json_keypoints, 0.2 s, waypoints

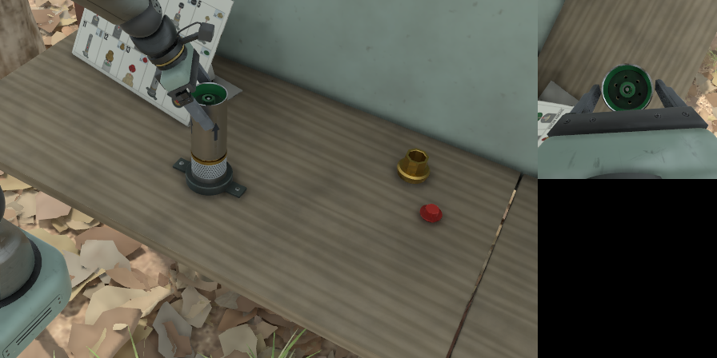R 489 -136 199, 26 -45 -86, -86 -50 0, 98. Base. Camera -306 -671 967, 63 31 -71, 50 -87 6
{"arm": {"points": [457.9, -81.9, 302.0, 540.1, -105.9, 199.3, 438.5, -165.3, 199.4]}, "base": [0.0, 0.0, 0.000]}

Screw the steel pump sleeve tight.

{"arm": {"points": [466.6, -97.5, 312.8, 540.0, -106.2, 201.4, 438.6, -166.0, 201.5]}}
